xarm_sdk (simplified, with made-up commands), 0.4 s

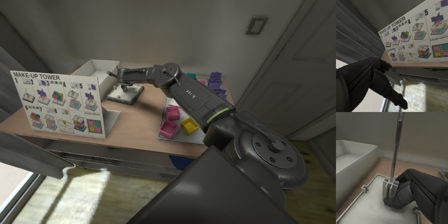R 787 -200 74, 45 31 -84, 58 -82 0, 13, tips 13 20 104, 13 56 105, 5 37 60, -8 34 53, -17 33 48. L 503 264 248, 0 0 -100, -100 0 0, 81, tips 13 10 103, 18 -89 104, 3 -90 105, -11 -90 102, -24 -88 86. Base. Head -38 49. Camera 115 -48 525, 52 -40 -76, -61 -79 0
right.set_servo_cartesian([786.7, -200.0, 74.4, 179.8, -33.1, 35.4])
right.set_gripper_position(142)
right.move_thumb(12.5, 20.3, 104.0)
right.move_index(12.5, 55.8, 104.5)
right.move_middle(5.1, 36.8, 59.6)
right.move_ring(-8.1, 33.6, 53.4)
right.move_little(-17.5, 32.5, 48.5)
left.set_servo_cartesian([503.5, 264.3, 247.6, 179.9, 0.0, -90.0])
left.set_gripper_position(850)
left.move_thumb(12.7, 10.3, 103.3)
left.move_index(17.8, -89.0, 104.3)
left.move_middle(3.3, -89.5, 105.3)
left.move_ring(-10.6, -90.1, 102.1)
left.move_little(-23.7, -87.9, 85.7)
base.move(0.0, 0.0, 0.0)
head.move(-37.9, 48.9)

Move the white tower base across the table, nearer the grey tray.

right.set_servo_cartesian([787.5, -199.3, 80.4, 179.8, -33.1, 35.5])
right.set_gripper_position(0)
right.move_thumb(18.2, 62.4, 81.0)
right.move_index(21.2, 16.2, 78.5)
right.move_middle(5.1, 36.8, 56.3)
right.move_ring(-8.0, 33.5, 50.4)
right.move_little(-17.2, 32.5, 45.3)
left.set_servo_cartesian([503.6, 264.6, 247.5, 180.0, 0.0, -90.0])
base.move(0.1, 0.0, 0.0)
head.move(-37.8, 48.9)
